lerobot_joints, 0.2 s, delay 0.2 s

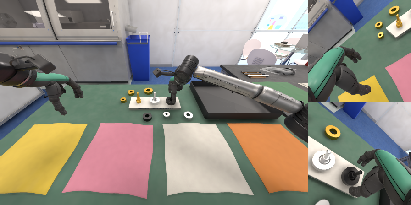R joints 94 36 -78 95 -129 77 -120, 630 -98 64, 0 0 -100, 100 -1 0, 67, tips 15 6 124, 23 87 126, 6 88 126, -10 40 62, -21 39 58. L joints 43 70 -6 130 67 -94 39, 467 295 155, -1 1 -100, -100 0 1, 73, tips 15 -3 125, 24 -92 125, 7 -91 125, -10 -40 66, -22 -39 60. Torso joints 167. Base. Head 0 28. Camera 190 0 396, 75 0 -66, 0 -100 0
{"right_j1.pos": 93.9, "right_j2.pos": 36.3, "right_j3.pos": -78.3, "right_j4.pos": 95.0, "right_j5.pos": -128.6, "right_j6.pos": 77.1, "right_j7.pos": -120.4, "right_grip.pos": 69, "right_thumb_x.pos": 15.2, "right_thumb_y.pos": 5.8, "right_thumb_z.pos": 124.5, "right_index_x.pos": 23.5, "right_index_y.pos": 87.4, "right_index_z.pos": 125.7, "right_middle_x.pos": 6.4, "right_middle_y.pos": 87.5, "right_middle_z.pos": 125.6, "right_ring_x.pos": -9.9, "right_ring_y.pos": 40.2, "right_ring_z.pos": 62.1, "right_little_x.pos": -21.3, "right_little_y.pos": 39.4, "right_little_z.pos": 57.6, "left_j1.pos": 43.3, "left_j2.pos": 69.8, "left_j3.pos": -5.8, "left_j4.pos": 130.0, "left_j5.pos": 66.5, "left_j6.pos": -94.2, "left_j7.pos": 38.9, "left_grip.pos": 76, "left_thumb_x.pos": 15.1, "left_thumb_y.pos": -3.0, "left_thumb_z.pos": 124.7, "left_index_x.pos": 23.8, "left_index_y.pos": -91.6, "left_index_z.pos": 125.4, "left_middle_x.pos": 6.6, "left_middle_y.pos": -91.1, "left_middle_z.pos": 125.3, "left_ring_x.pos": -9.7, "left_ring_y.pos": -40.0, "left_ring_z.pos": 65.7, "left_little_x.pos": -21.7, "left_little_y.pos": -38.9, "left_little_z.pos": 59.7, "t1.pos": 167.1, "forward.pos": 0.0, "left.pos": 0.0, "turn_left.pos": 0.0, "pan.pos": 0.0, "tilt.pos": 28.1}

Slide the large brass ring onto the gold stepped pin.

{"right_j1.pos": 97.9, "right_j2.pos": 38.7, "right_j3.pos": -75.3, "right_j4.pos": 98.1, "right_j5.pos": -123.7, "right_j6.pos": 82.2, "right_j7.pos": -122.1, "right_grip.pos": 69, "right_thumb_x.pos": 15.3, "right_thumb_y.pos": 5.4, "right_thumb_z.pos": 124.4, "right_index_x.pos": 23.5, "right_index_y.pos": 87.6, "right_index_z.pos": 125.7, "right_middle_x.pos": 6.4, "right_middle_y.pos": 87.8, "right_middle_z.pos": 125.6, "right_ring_x.pos": -9.9, "right_ring_y.pos": 40.1, "right_ring_z.pos": 64.9, "right_little_x.pos": -21.6, "right_little_y.pos": 39.2, "right_little_z.pos": 58.9, "left_j1.pos": 64.0, "left_j2.pos": 53.9, "left_j3.pos": -26.4, "left_j4.pos": 120.7, "left_j5.pos": 55.4, "left_j6.pos": -100.2, "left_j7.pos": 40.3, "left_grip.pos": 77, "left_thumb_x.pos": 15.2, "left_thumb_y.pos": -2.2, "left_thumb_z.pos": 124.8, "left_index_x.pos": 23.7, "left_index_y.pos": -91.8, "left_index_z.pos": 125.4, "left_middle_x.pos": 6.8, "left_middle_y.pos": -91.3, "left_middle_z.pos": 125.3, "left_ring_x.pos": -9.8, "left_ring_y.pos": -40.1, "left_ring_z.pos": 65.6, "left_little_x.pos": -21.5, "left_little_y.pos": -38.9, "left_little_z.pos": 59.7, "t1.pos": 167.0, "forward.pos": 0.1, "left.pos": 0.2, "turn_left.pos": 0.0, "pan.pos": 0.0, "tilt.pos": 28.1}
